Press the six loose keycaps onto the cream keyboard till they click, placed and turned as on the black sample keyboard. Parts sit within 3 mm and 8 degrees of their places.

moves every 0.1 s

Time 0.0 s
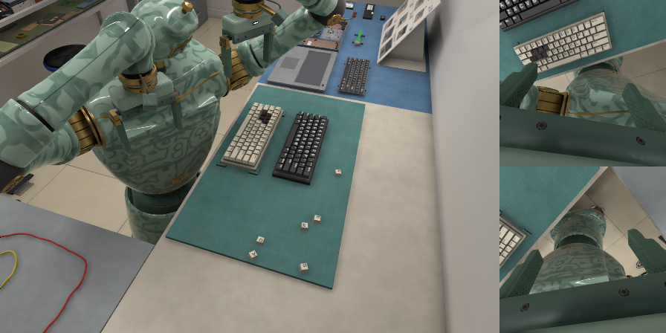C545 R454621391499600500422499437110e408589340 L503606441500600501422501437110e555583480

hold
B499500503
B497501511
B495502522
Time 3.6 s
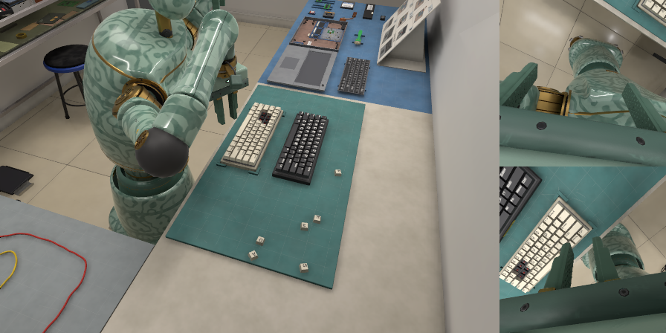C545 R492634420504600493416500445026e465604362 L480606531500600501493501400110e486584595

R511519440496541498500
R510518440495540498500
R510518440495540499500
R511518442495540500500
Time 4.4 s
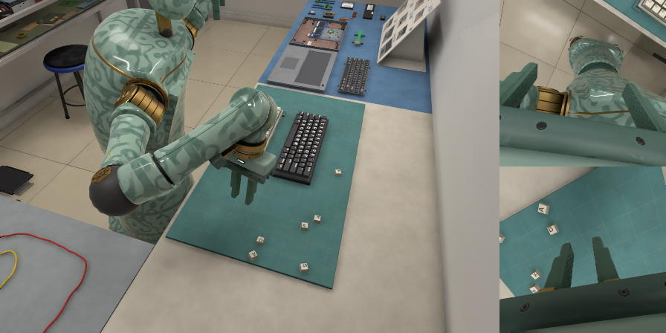C545 R501651369487598484419499559026e444619352 L480606531500600501493501400110e486583595

R512521446496538503500e503501500
R510522455496532502500e505503500
R506522468497523502500
R504518480498514501500
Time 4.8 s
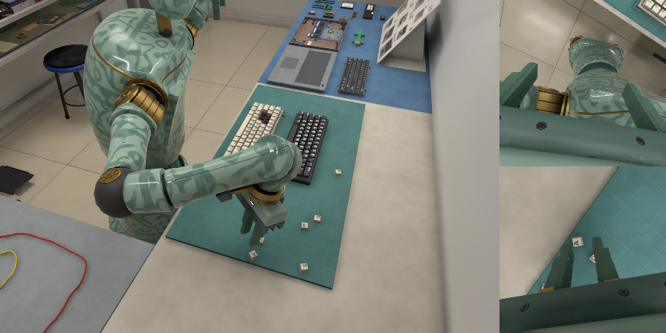C545 R505660352477597488451499587026e445620352 L480606531500600501493501400110e486583595

R503512491498506500500
R501506497499502499500
R500501499
hold
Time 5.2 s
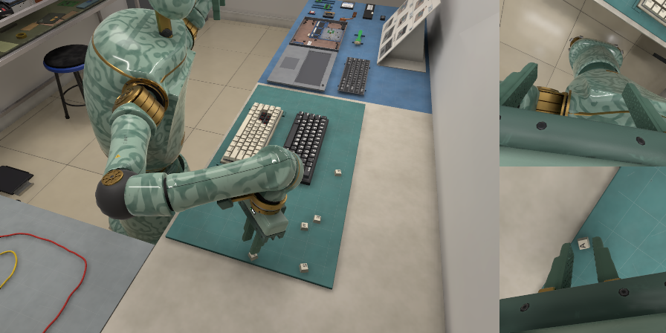C545 R505663351477597489454500589026e445621352 L480606531500600501493501400110e486583595

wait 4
R500499501
hold
hold
hold
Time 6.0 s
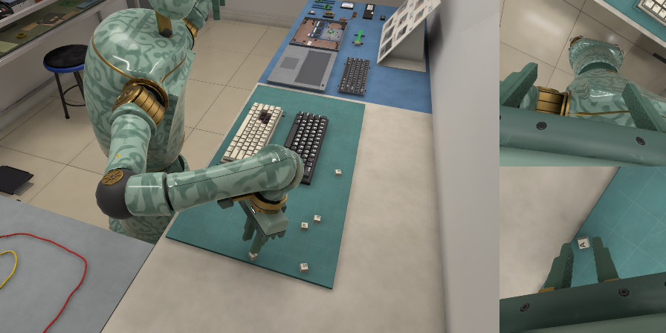C545 R505663351477597488453500589026e446621352 L480606531500600501493501400110e486583595

R498508498
R497517497
R497519497500499500500
R498516499
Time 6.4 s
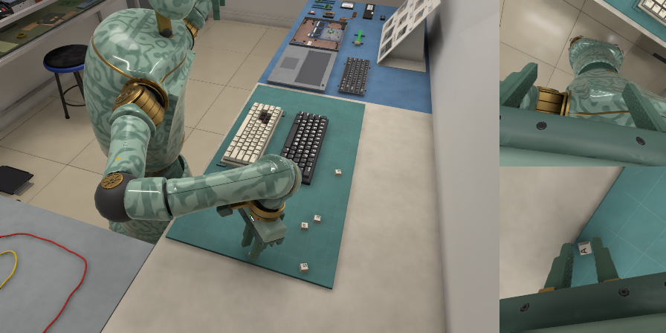C545 R505668350477597488453500588026e444624352 L480606531500600501493501400110e486583595

R499511500
R500506500
R500502500
hold
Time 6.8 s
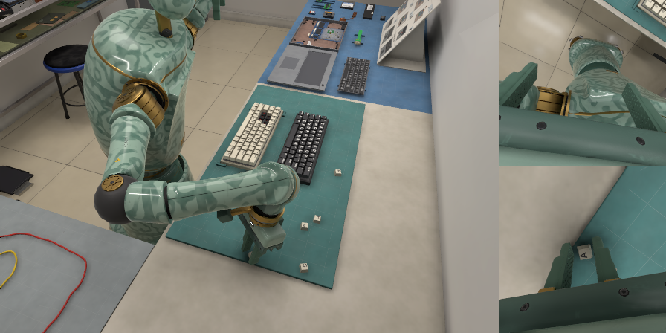C545 R504672350477597488453500588026e444625352 L480606531500600501493501400110e486583595

R499500500
hold
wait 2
R500499500499500500486
hold
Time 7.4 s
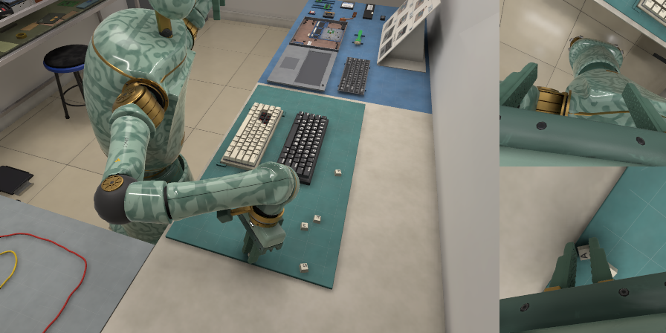C545 R504672350477597487453500588014e444625352 L480606531500600501493501400110e486583595

hold
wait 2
R499499500501500500497
hold
hold
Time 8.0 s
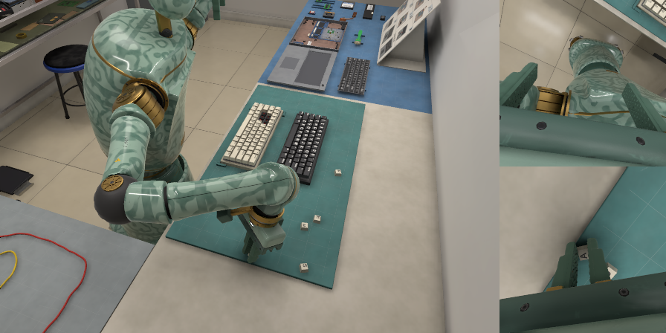C545 R504672350477597488453500588014e444625352 L480606531500600501493501400110e486583595

hold
R500493501
R500485503
R500473512500498500500
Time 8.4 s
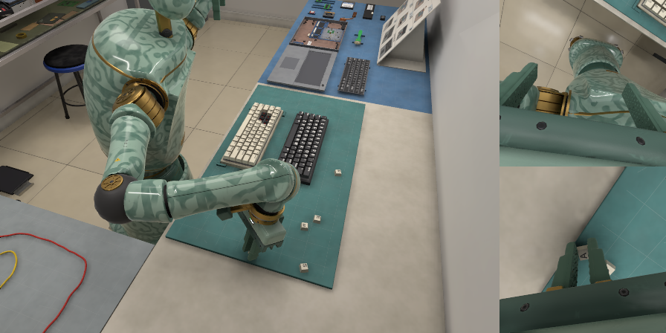C545 R505669350477597488453500588014e444624352 L480606531500600501493501400110e486583595

R501466523500496500500
R503473540500493500500e510484504
R504486555499491501500e516485506
R504495562499490501500e521485507
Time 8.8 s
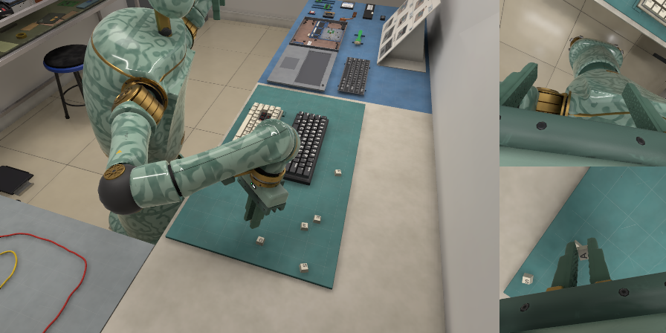C545 R506658366479597485444501583014e448618353 L480606531500600501493501400110e486583595

R505499565500489501500
R505498565501489500500
R504499565501489500500
R504500565501489500500
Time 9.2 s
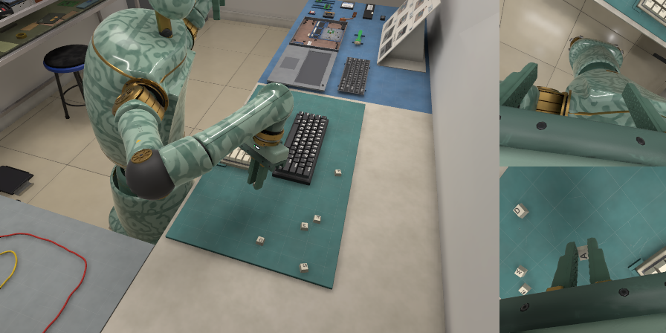C545 R508658394481596481432501573014e462613358 L480606531500600501493501400110e486583595

R505500566501489500500
R505500565501489500500
R505500565501489500500
R505500566502489500500
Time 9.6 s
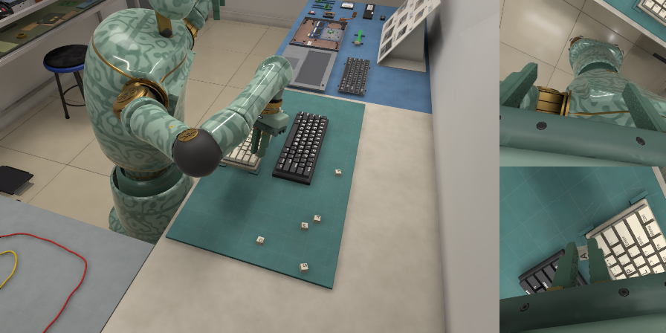C545 R510658422484596478420501560014e482610371 L480606531500600501493501400110e486583595

R505500566502489500500
R505500565501490500500
R505500566501490500500
R505500566501489500500
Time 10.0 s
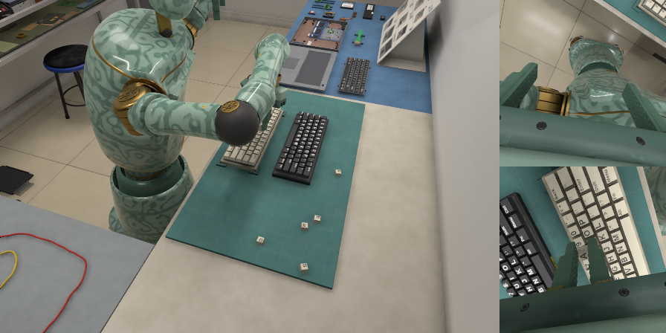C545 R512658446487596476413501549014e499609393 L480606531500600501493501400110e486583595

R505501565501489500500
R504503556501491500500
R503505544502493500500e512506541
R502506529502495500500
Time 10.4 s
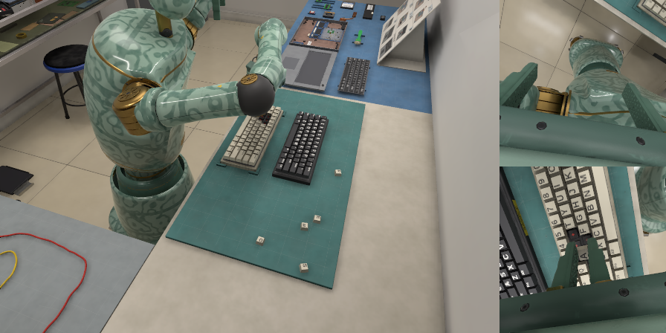C545 R514659473491596475406500535014e507609415 L480606531500600501493501400110e486583595

R501506517501497500500
R500504508
hold
R500500500
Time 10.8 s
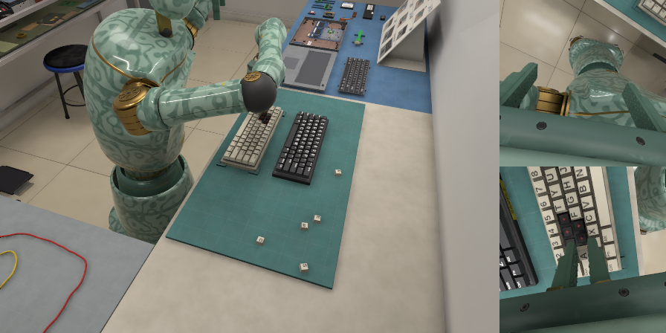C545 R514661478491596475405500532014e508610419 L480606531500600501493501400110e486583595

hold
R500501500
R501505501
R502510502
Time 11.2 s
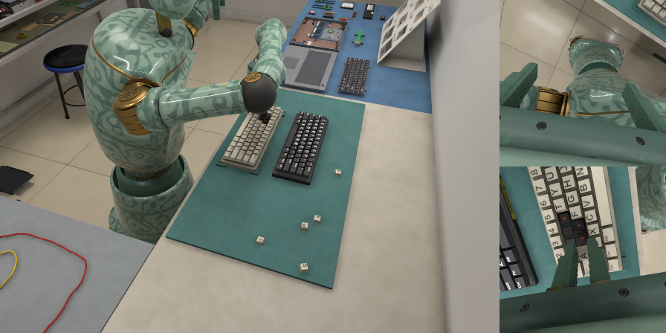C545 R515662478491596475405500532014e509611419 L480606531500600501493501400110e486583595

R501511501500499500500
R500510500
R500508500
R500505500
